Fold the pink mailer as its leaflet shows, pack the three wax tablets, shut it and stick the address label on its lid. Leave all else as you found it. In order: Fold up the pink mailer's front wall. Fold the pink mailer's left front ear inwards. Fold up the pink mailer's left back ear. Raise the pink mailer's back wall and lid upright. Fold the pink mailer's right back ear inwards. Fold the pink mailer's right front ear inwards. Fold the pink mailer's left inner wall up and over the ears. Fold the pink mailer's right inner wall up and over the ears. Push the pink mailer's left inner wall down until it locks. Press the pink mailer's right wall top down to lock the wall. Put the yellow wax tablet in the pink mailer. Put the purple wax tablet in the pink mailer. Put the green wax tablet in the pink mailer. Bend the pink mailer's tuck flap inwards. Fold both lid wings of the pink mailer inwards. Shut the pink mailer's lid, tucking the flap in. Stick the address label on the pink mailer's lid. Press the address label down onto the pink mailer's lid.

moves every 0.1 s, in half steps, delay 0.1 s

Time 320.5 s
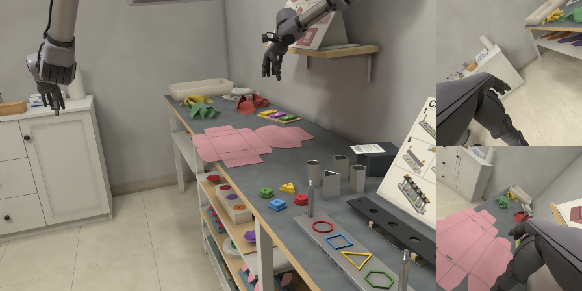C519 R547557606500600500472500596096t515488623i526605624m505606625r484606622l460602603e608473531 L331575611500600500528500404096t515512623i526395624m505394625r484394622l460398603e380524520

hold
Lm500502500
Lm500519499r501511501l500502501
Lm500544485r504542494l505524507
Lm500556462r505563467l511553495
Li500501500m500543456r504552447l512561467
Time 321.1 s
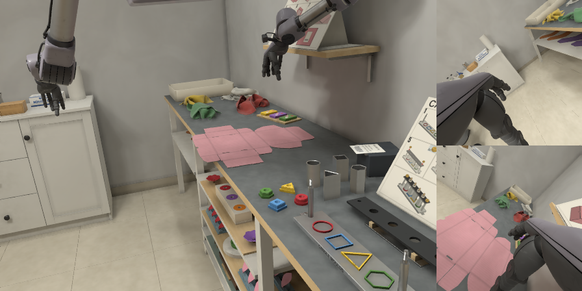C519 R547557606500600500472500596096t515488623i526605624m505606625r484606622l460602603e608473531 L331575611500600500528500404087t515512623i526395624m505426618r486421621l463412608e380524520

Lm500519468r501524456l508540453
Lm500505486r500505478l502512464
Li500499500m500501494r500501493l499499484
Lm500500495r500500495l500499494
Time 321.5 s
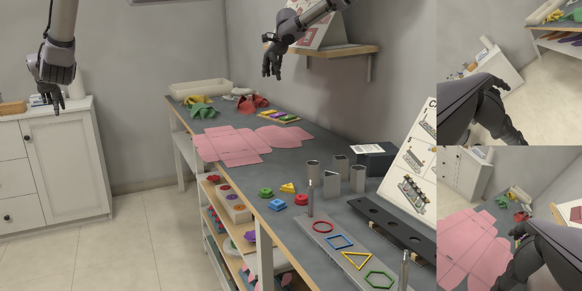C519 R547557606500600500472500596096t515488623i526605624m505606625r484606622l460602603e608473531 L331575611500600500528500404071t515512623i526396625m505457579r489460571l473463564e380524520

B500503496
B502511485
Ll500500499 B504521469
B506532453
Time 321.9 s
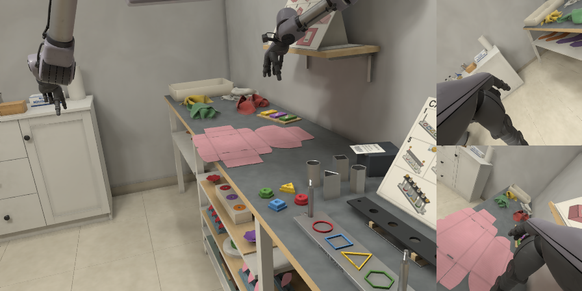C519 R547556602500600500476500597096t515488623i526605624m505606625r484606622l460602603e605473525 L332575617500600500524500403072t515512623i526395625m505456574r489460567l473463560e377524523

B507540441
B508546434
B510550427
B510552425
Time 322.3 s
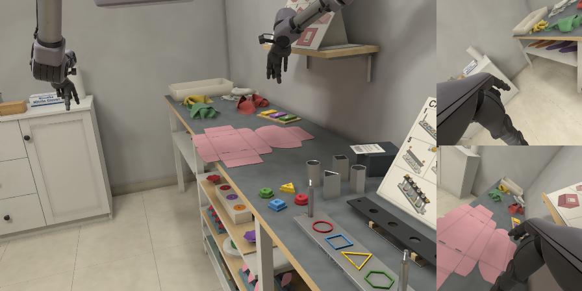C519 R547556588500600500492500600096t515488623i526605624m505606625r484606622l460602603e594473506 L337575637500600500508500400072t515512623i526395625m505456574r489460567l473462560e368524535

B510549428
B509546432
B508540441
B506530456
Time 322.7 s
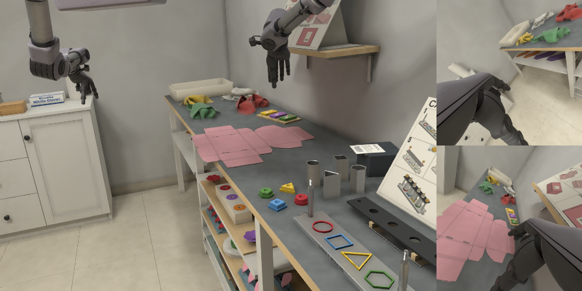C519 R543557570500600500513500599096t515488623i526605624m505606625r484606622l460602603e572474479 L347574661500600500487500401072t515512623i526395625m505456574r489460567l473462560e357524556

B504521469
B501510485
hold
hold
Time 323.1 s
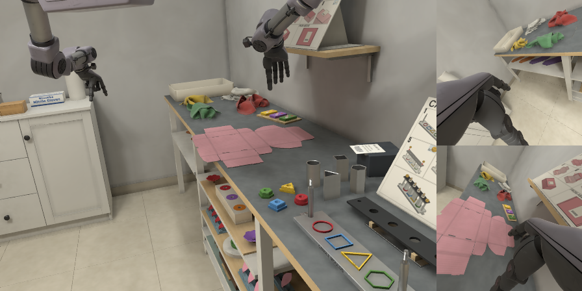C519 R540557564500600500521500598096t515488623i526605624m505606625r484606622l460602603e560474469 L353574670500600500479500402072t515512623i526395625m505456574r489460567l473462560e353524566

hold
hold
hold
hold
R534512494496502490500e490518490 L528538463496518496500t500498501i500502501
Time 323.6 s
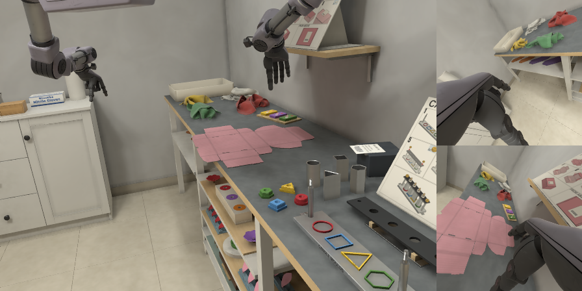C519 R541557564500600500521500598096t515488623i526605624m505606625r484606622l460602603e560473469 L353575669500600500479500402072t515512623i526395625m505456574r489460567l473462560e353524565

R569526487490502479500e473546476 L558574425494534492500t500495501i499506501
R581536479484500476500e460570472 L575594397493542487500t500491501i499509501
R569542476482498479500e455576477 L576588395496544484500t500489501i499510500
R555550473477496483500 L581584385499546482500t500488500i499510499
